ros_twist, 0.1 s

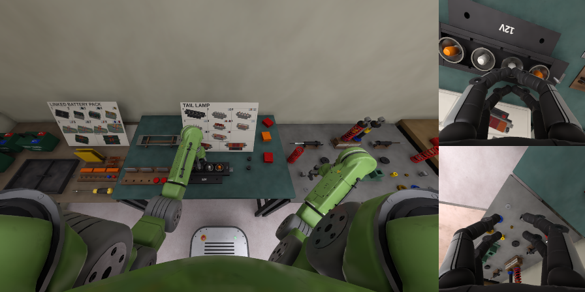R 356 -475 126, 11 -11 -99, 78 63 1, 37, tips 18 -27 147, 18 27 147, -18 27 147, -18 -27 147. L 484 116 56, -1 0 -100, -26 96 0, 0, tips 18 6 147, 18 -8 147, -18 -7 147, -18 7 147. Base. Head 0 57. Camera 103 -1 816, 54 0 -84, 0 -100 0

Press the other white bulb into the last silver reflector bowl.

right_twist: {linear: {x: 0.000, y: 0.000, z: 0.000}, angular: {x: 0.00, y: 0.00, z: 0.00}}
right_gripper: {position: 0.037}
right_thumb: {thumb_x: 0.000, thumb_y: 0.000, thumb_z: 0.000}
right_index: {index_x: 0.000, index_y: 0.000, index_z: 0.000}
right_middle: {middle_x: 0.000, middle_y: 0.000, middle_z: 0.000}
right_ring: {ring_x: 0.000, ring_y: 0.000, ring_z: 0.000}
left_twist: {linear: {x: -0.009, y: -0.001, z: -0.028}, angular: {x: 0.00, y: 0.00, z: 0.00}}
left_gripper: {position: 0.000}
left_thumb: {thumb_x: 0.000, thumb_y: -0.022, thumb_z: -0.007}
left_index: {index_x: 0.000, index_y: 0.020, index_z: -0.012}
left_middle: {middle_x: 0.000, middle_y: 0.018, middle_z: -0.012}
left_ring: {ring_x: 0.000, ring_y: -0.028, ring_z: -0.012}
cmd_vel: {linear: {x: 0.000, y: 0.000}, angular: {z: 0.00}}
head: {pan: 0.00, tilt: 0.00}
